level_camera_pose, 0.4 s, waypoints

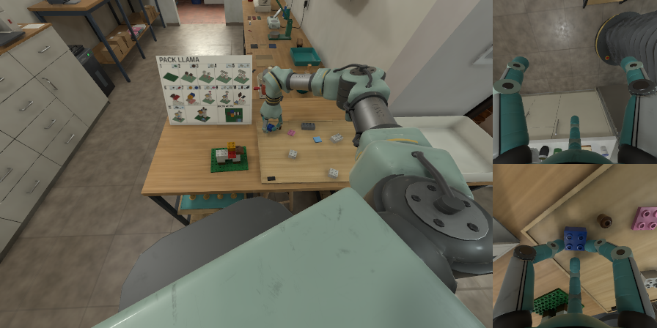R 109 566 588, 0 100 0, 47 0 -88, 30, tips 0 -26 146, 21 13 146, -17 10 145. L -520 270 -36, 0 100 0, 89 0 45, 142, tips 0 82 147, 71 -41 147, -71 -41 147. Base. Head -27 56. Camera 1436, 0 83 56, 100 0 0
R527642397500600500547500412030t500500500i500500500m500500500 L370567241500600500589500545142t500500500i500500500m500500500 B500500500 E500500

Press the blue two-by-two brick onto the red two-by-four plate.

R526637396500600500548500412004t500514495i486487492m511493494 B500501500
